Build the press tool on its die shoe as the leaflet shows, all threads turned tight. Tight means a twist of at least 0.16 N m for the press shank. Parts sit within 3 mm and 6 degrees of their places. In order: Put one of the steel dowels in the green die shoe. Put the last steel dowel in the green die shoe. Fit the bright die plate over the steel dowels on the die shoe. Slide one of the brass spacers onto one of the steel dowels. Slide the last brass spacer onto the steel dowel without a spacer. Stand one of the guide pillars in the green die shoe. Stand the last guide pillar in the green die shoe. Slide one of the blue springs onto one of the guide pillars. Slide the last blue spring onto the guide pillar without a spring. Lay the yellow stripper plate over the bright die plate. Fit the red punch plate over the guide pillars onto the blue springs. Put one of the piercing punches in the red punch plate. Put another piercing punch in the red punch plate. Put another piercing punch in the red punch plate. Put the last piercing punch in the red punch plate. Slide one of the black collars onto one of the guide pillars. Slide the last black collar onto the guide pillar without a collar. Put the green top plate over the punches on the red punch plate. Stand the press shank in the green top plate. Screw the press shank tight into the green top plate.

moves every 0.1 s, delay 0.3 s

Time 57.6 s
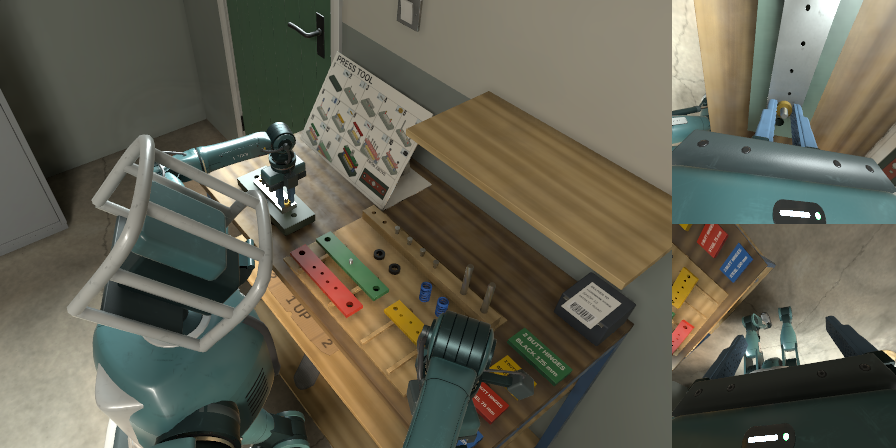C545 R534683330500600500514500401110e501640264 L467752521501600500581499559021e399699486

hold
hold
hold
hold
hold
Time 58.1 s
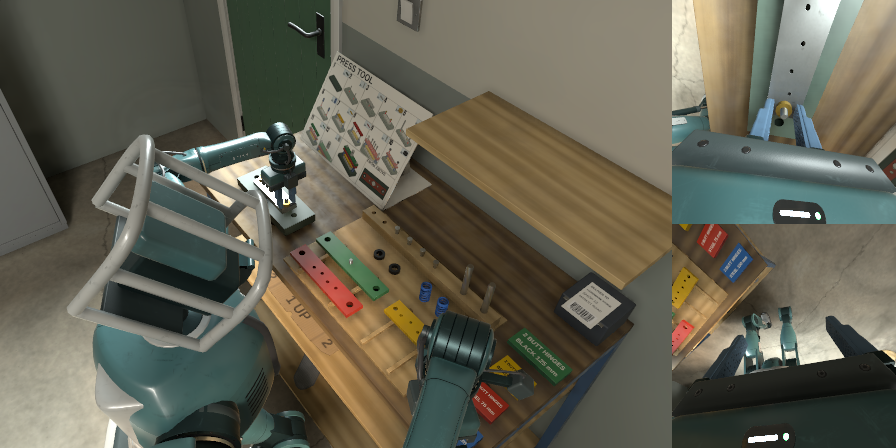C545 R534683330500600500514500401110e501640264 L467752521501600500581499559033e399699486

L501496500
L501490499500501500500e501503500
L504480497500502500500
L508470493501503500500
L514463487502505500500
L521460481503507500500e512484509
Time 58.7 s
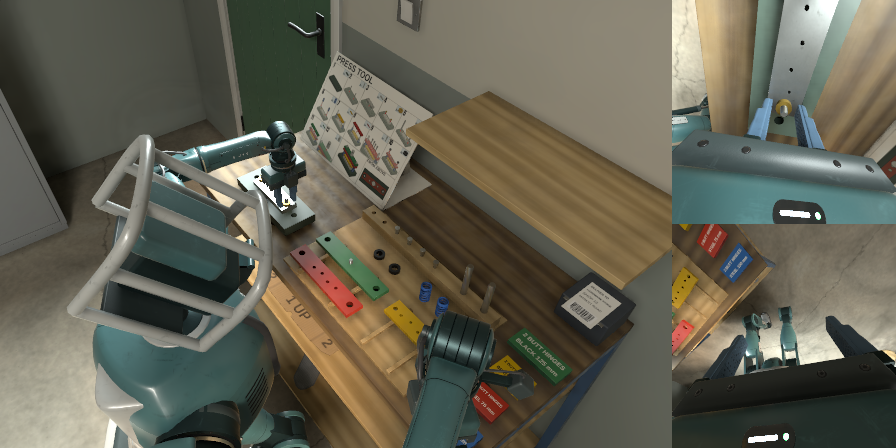C545 R534683331500600500514500401110e501640264 L467750521501600500581499559033e400700486

L528462476503509501496e517480512
L532468472504510501500e523484513
L535477471504511500500e528490513
L536488471504512500500
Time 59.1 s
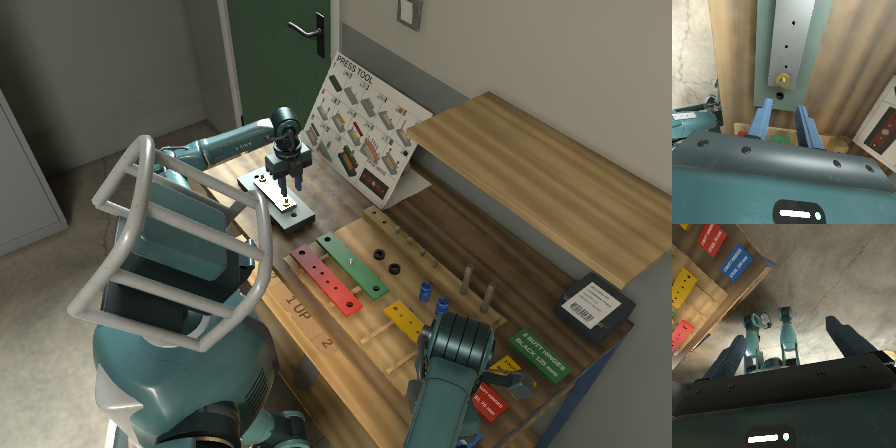C545 R534683331500600500514500401110e501640264 L472736516502600503585497553033e403696489

L535496471504512500500
L536499471504512500500
L537500471505511500500
L538500472505511500500
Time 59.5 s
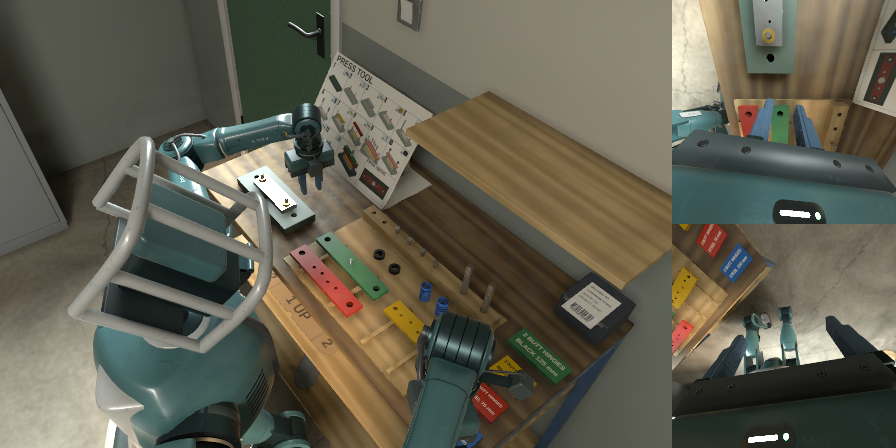C545 R534683330500600500514500401110e501641264 L487726504501600509592495538029e414691494

L538500472504512500500
L538500473504512500500e542488502
L538500473504511500500e542486499
L539500473505511500500
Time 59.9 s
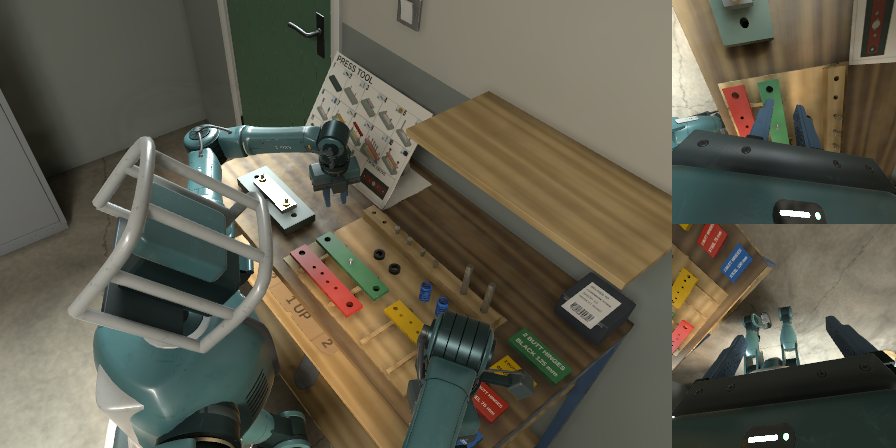C545 R534683331500600500514500401110e501641264 L502725492503599516597493522029e428686498

L540499474505512500500
L540500474504512500500
L541499474504512500500
L541499474504512500500
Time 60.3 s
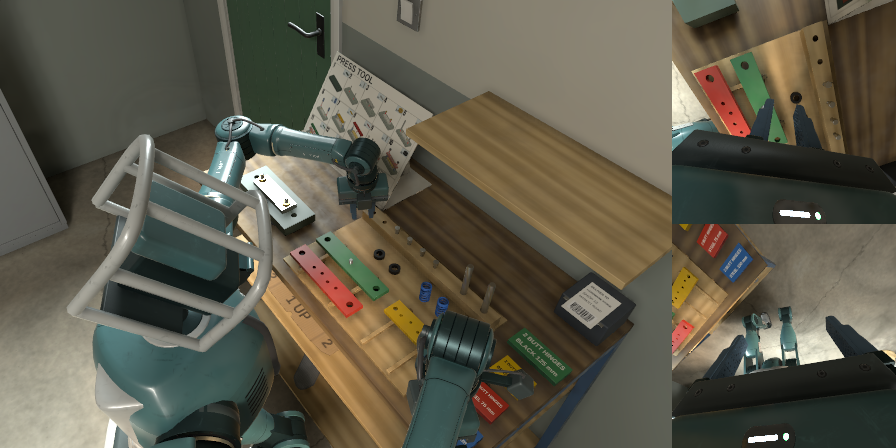C545 R534683331500600500514500401110e501640264 L519725480506597522600493505029e447681498

L542499474505512500500
L542500475505511500500
L542500475504511499500e539492477
L543500475504512499500
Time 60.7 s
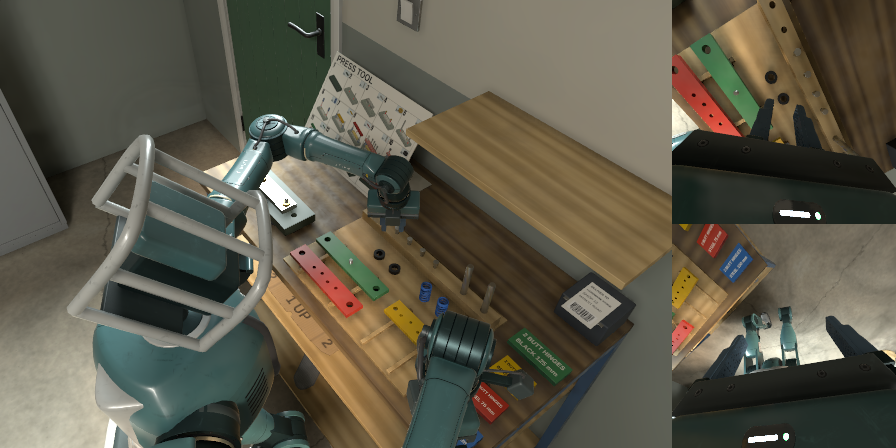C545 R534683331500600500514500401110e501640264 L536725469509596526599494487029e466677493

L543499476505512500500
L543500476505512500500
L541500478504511499500
L536500481503509500500
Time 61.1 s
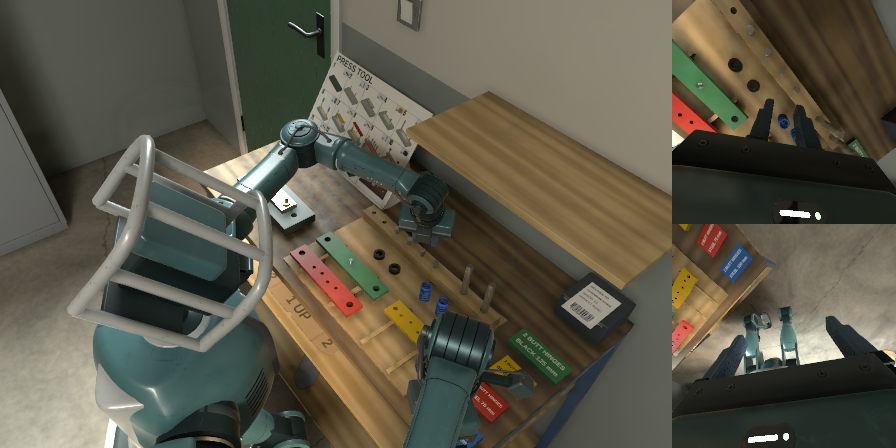C545 R534683331500600500514500401110e501640264 L554725458514594531595495470029e484674483

L528501486503507500500
L519502490502505499500
L510502495501503499500
L504501498
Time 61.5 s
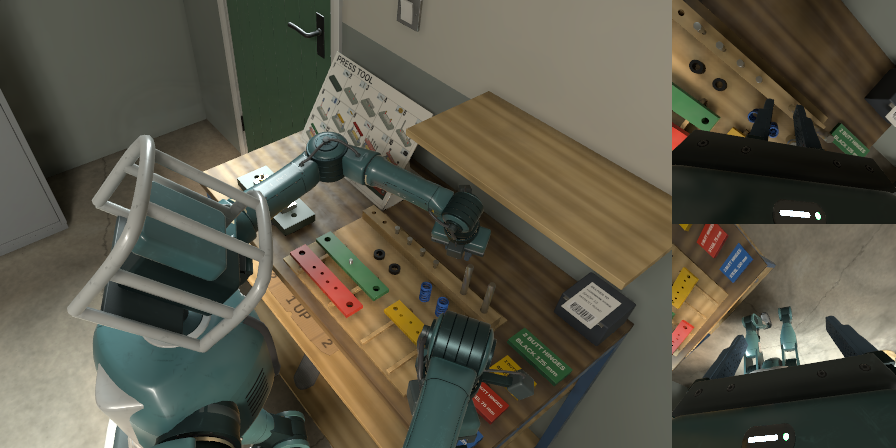C545 R534683330500600500514500401110e501640264 L571725449518592534590499456029e497674471

hold
hold
L500500500
hold
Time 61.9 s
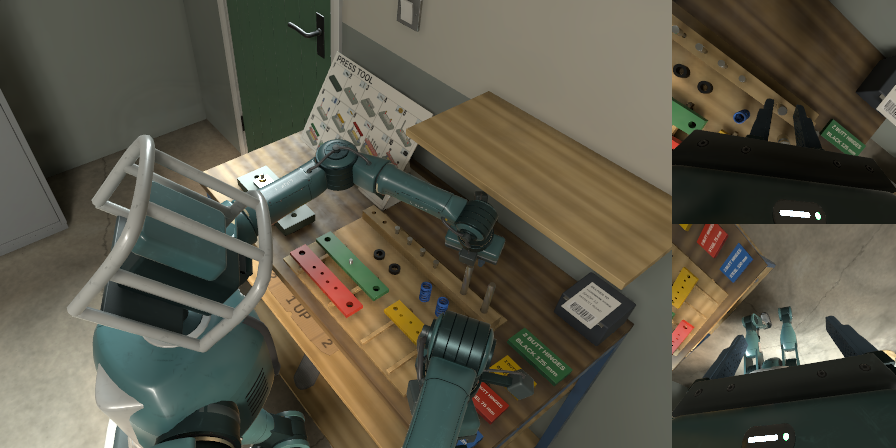C545 R534683331500600500514500401110e501640264 L576725446520591535587499451029e501674466

hold
L500503501
L500507501
L500515501
L500522501
L500528501
L500528500
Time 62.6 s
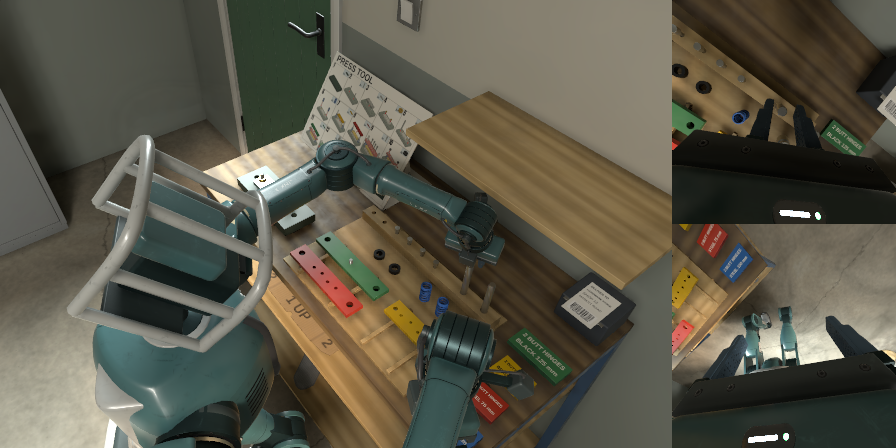C545 R534683330500600500514500401110e501640264 L576727446521591535587499451029e501675466

L500523500
L500515500
L500507500
hold
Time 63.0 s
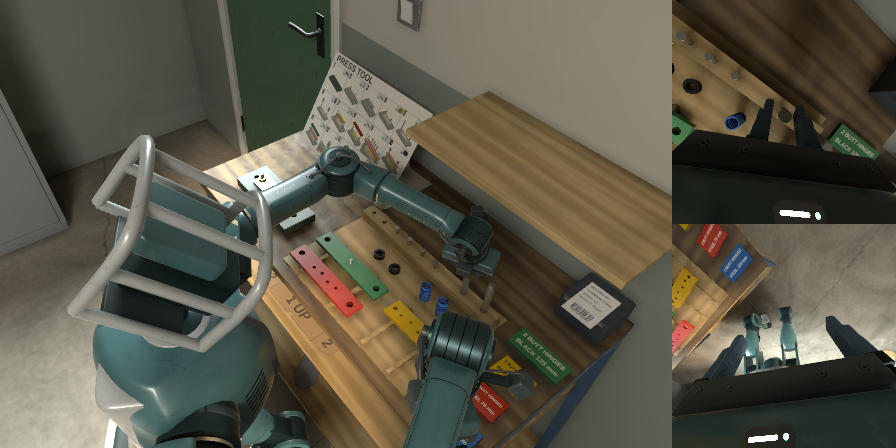C545 R534683331500600500514500401110e501640264 L576737447520591535587499452029e501680466

hold
L500500500500500500478
hold
hold
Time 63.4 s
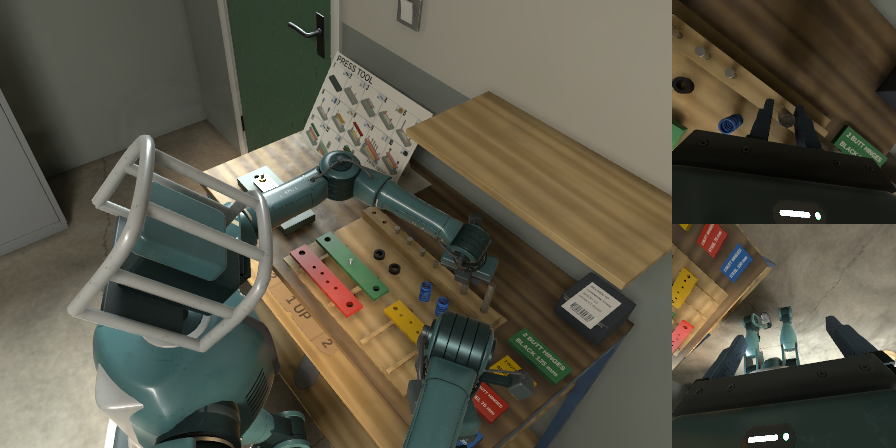C545 R534683330500600500514500401110e501640264 L576741447521591535587499452029e502682466

hold
hold
hold
L500491500
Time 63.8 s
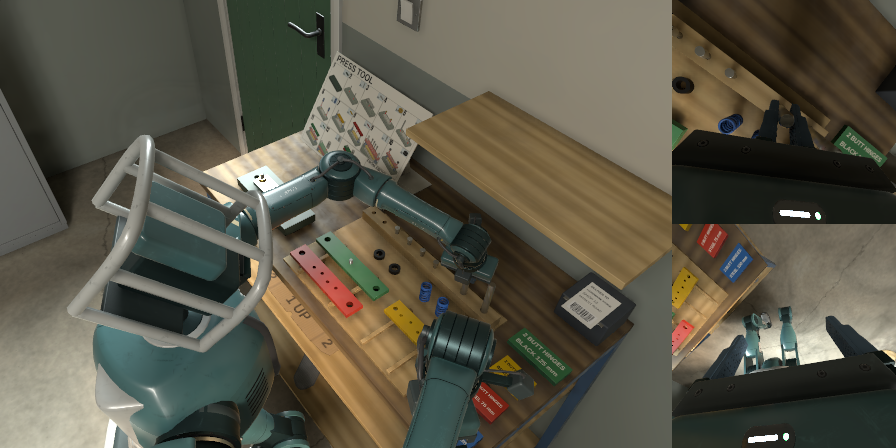C545 R534683330500600500514500401110e501640264 L577741447521591535587499452015e502682466

L500481500
L500473500
L498473501
L493479505500499500500
L487485510500498500500
L479486518500497500500
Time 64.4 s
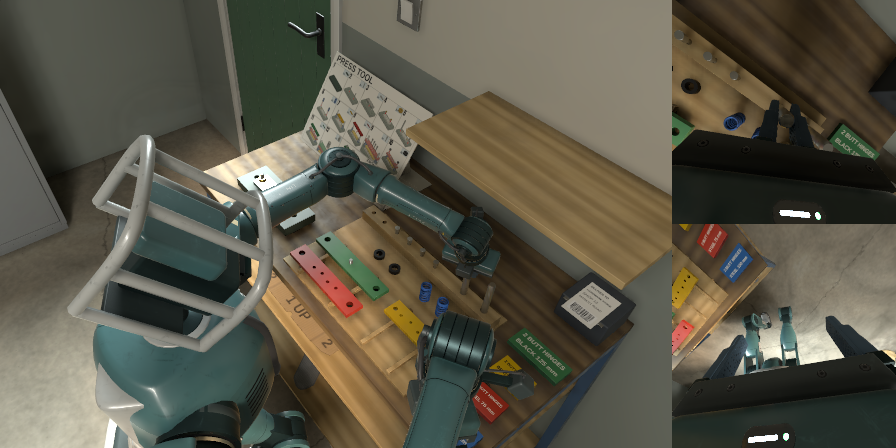C545 R534683331500600500514500401110e501640264 L576735447520591535587499452015e501679467

L471484525500496500500
L464489530500495500500
L460496533500495501500
L458500534500495501500
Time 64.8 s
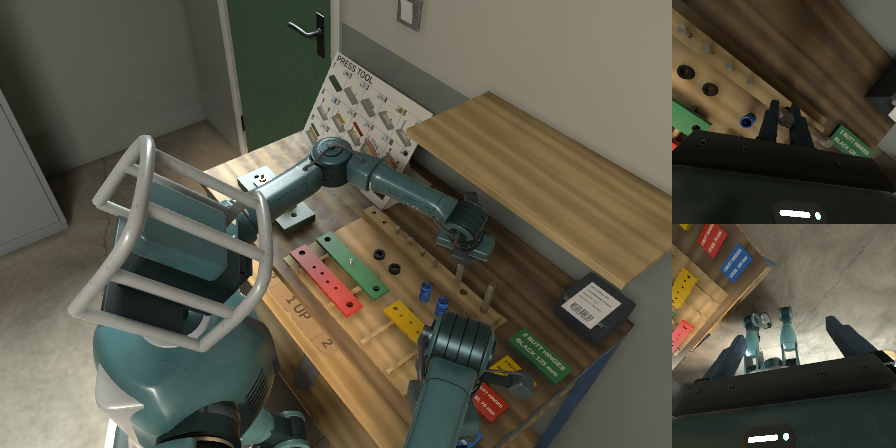C545 R534683330500600500514500401110e501640264 L571728451520591535589499454015e497675472

L457500534500494501500
L458499534500494500500e458500524
L458498535500494500500
L458498534500494501500
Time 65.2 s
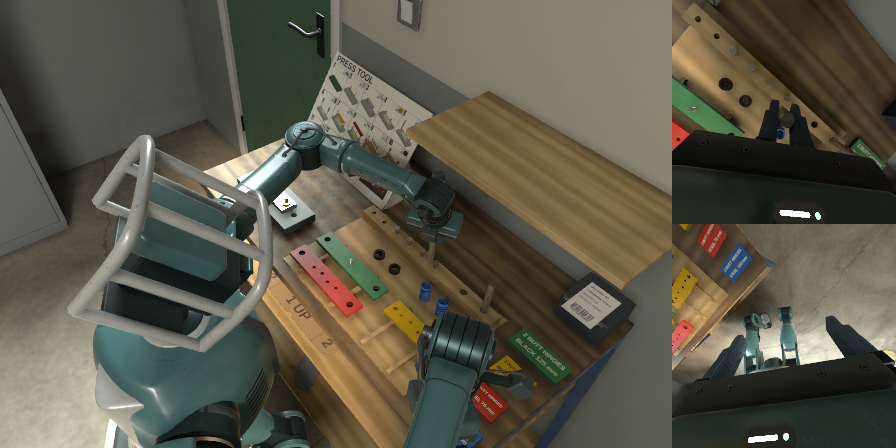C545 R534683331500600500514500401110e501640264 L555725464517591537592499460015e482675484

L458498534500494501500
L459497534500495500500
L458497535500495500500
L458497534500494500500
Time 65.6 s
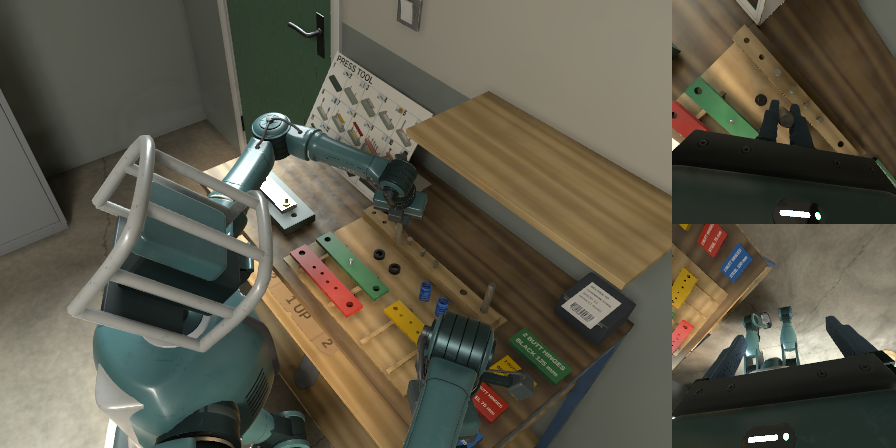C545 R534683331500600500514500401110e501640264 L537725479514591538595499468015e463677494

L458497534500494500500
L458497534501494501500
L459497534501494501500
L459497534500495500500
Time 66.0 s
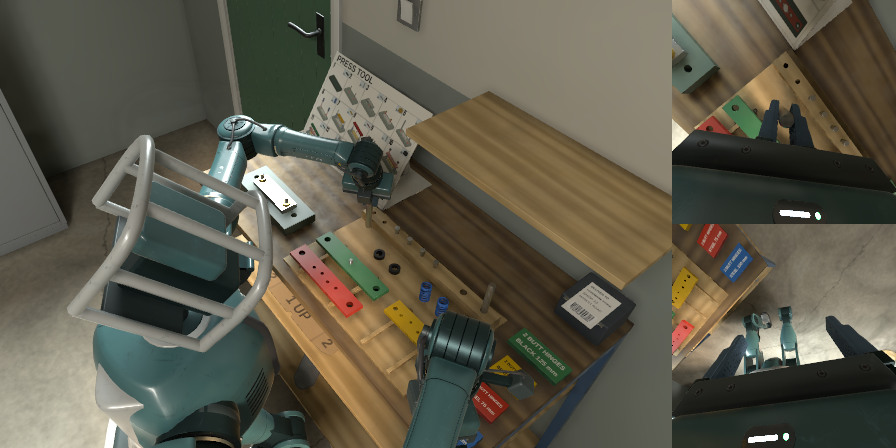C545 R534683331500600500514500401110e501640264 L519724494511592539597498475015e443682498

L458496534500495500500
L458497534500494500500
L459497534500494500500e468515489
L459498535500494501500e472515489
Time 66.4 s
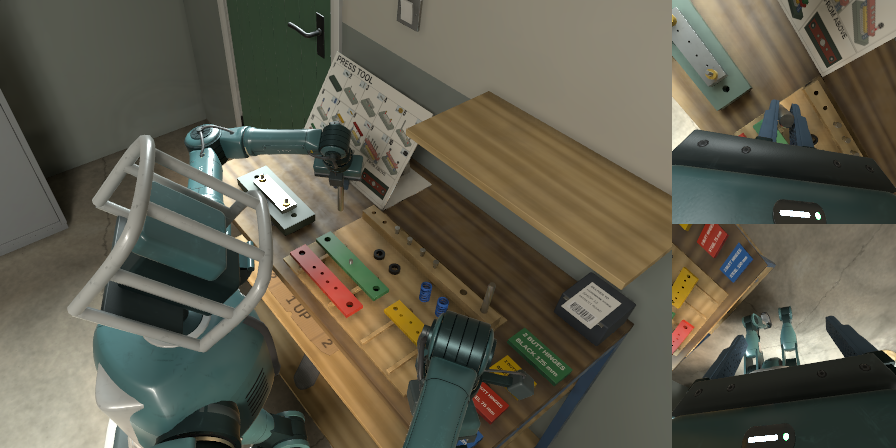C545 R534683331500600500514500401110e501640264 L502723508508591540599499483015e424688497

L458498534500495501500e474513488
L458498534501495500500e474510487
L458497534501494500500e478508488
L458499534500494500500e482507489
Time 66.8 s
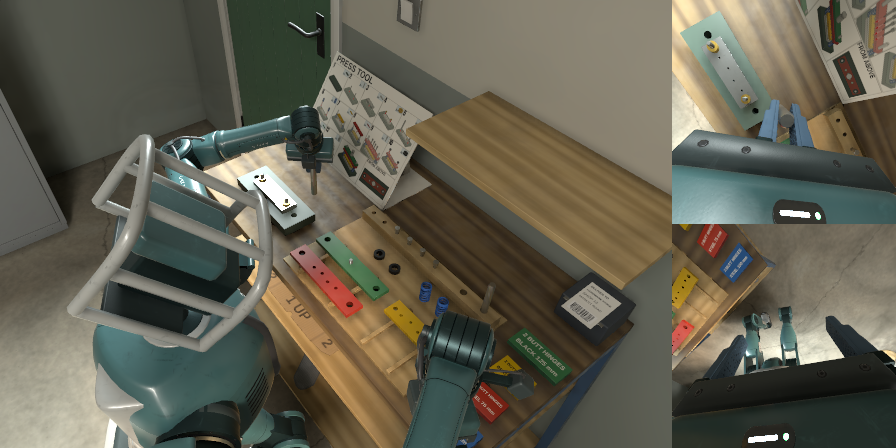C545 R534683331500600500514500401110e501640264 L484722523505592540600499492015e410694492

L459499534500494500500e484505490
L459501534501494500500e486503491
L460502533501495501500e490504493
L465506529500496500500
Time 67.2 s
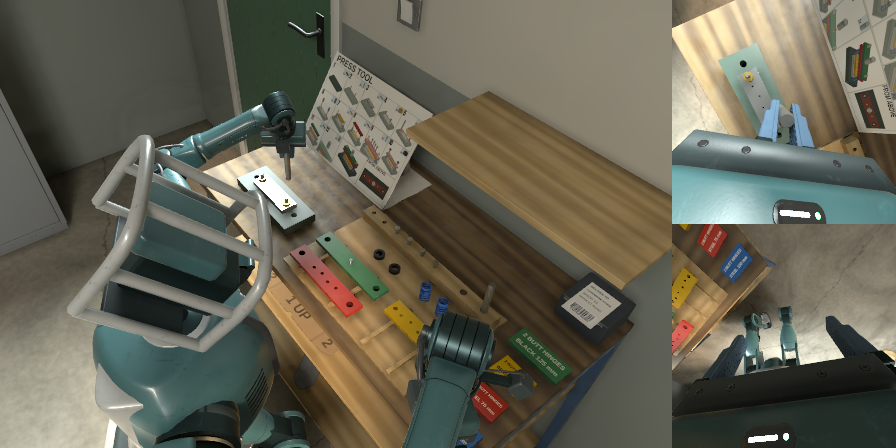C545 R534683331500600500514500401110e501640264 L466721537501592540600499499015e401697487

L470511525500496500500
L478519517501497500500
L486525510501498500500
L494524505e497508496
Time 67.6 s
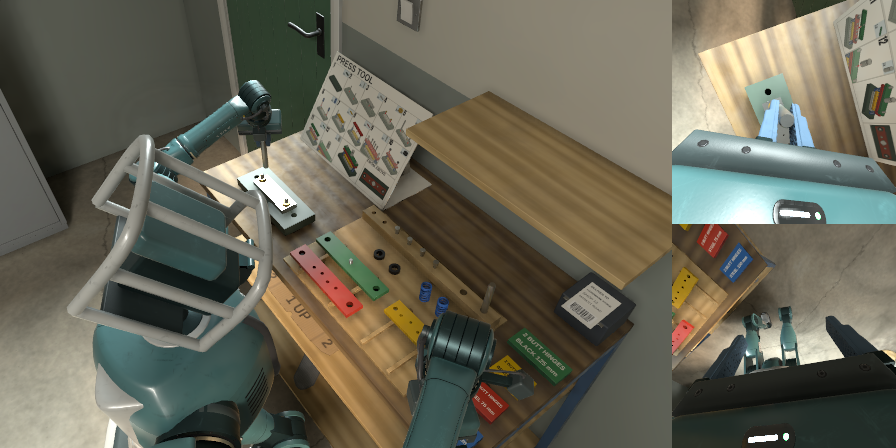C545 R534683331500600500514500401110e501640264 L449723551498592540600499507015e396699484

L498518501
L501509500
hold
hold
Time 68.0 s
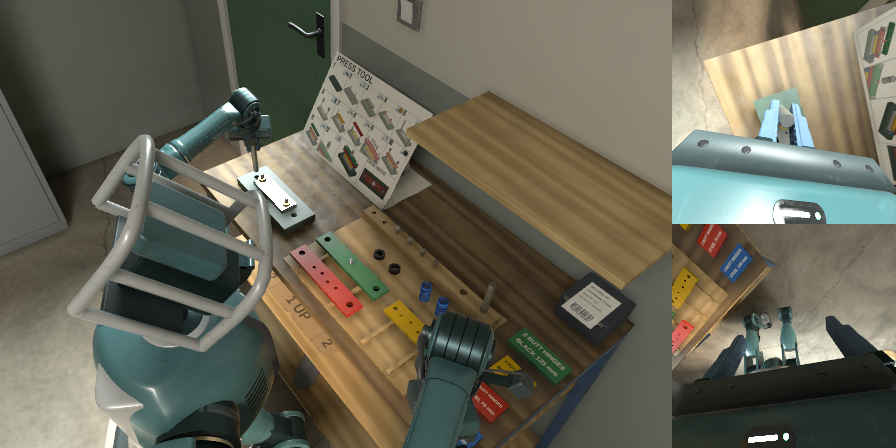C545 R534683331500600500514500401110e501640264 L442732556497591541599499510015e393700482

L500500499
hold
hold
L499501499
L499504499
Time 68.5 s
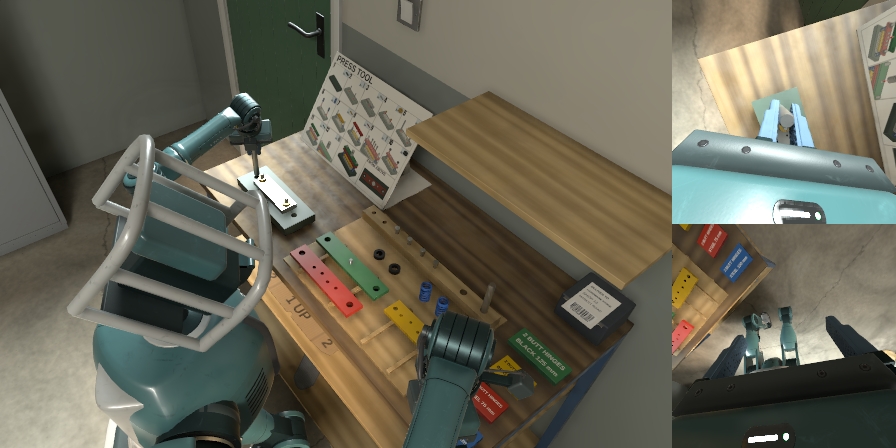C545 R534683331500600500514500401110e501640264 L442735556497591541599499510015e393701481

L499506499
L500508499
L500509499
L500510500
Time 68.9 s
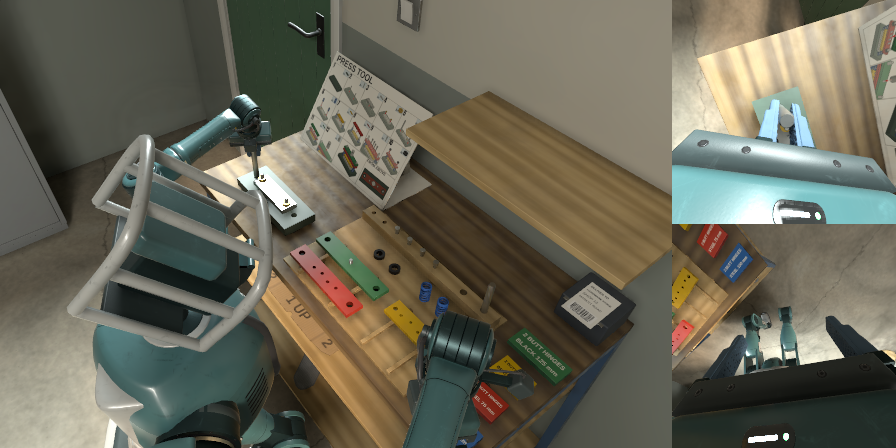C545 R534683331500600500514500401110e501640264 L442736556497591541599499510015e393702481

L500510500
L500507500
L500504499
hold
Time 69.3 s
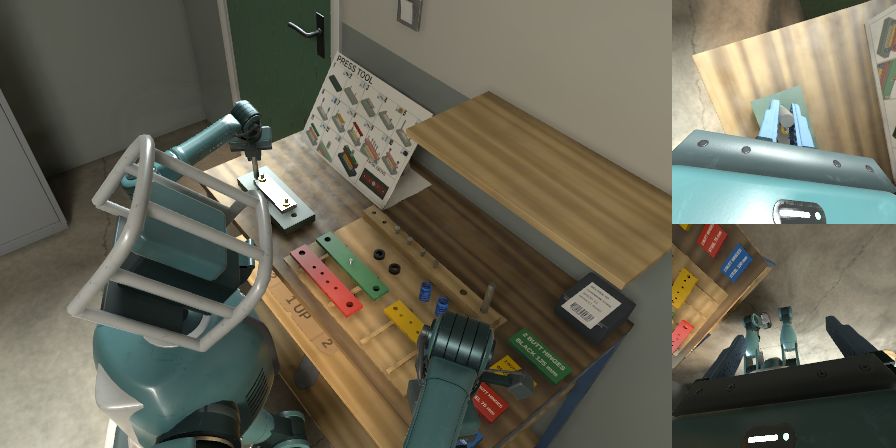C545 R534683331500600500514500401110e501640264 L442740556497591541599499510015e392702480

hold
L500501500499499500512
hold
hold
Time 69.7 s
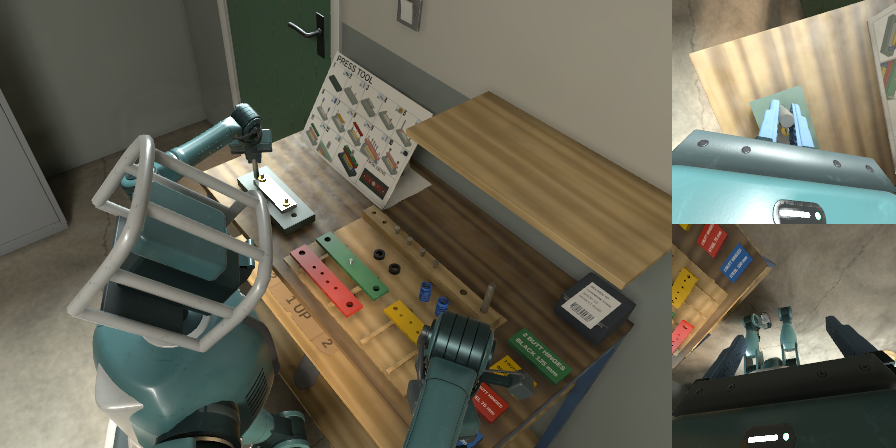C545 R534683330500600500514500401110e501640264 L442742556497591541599499510015e392702480

hold
hold
hold
L500494500
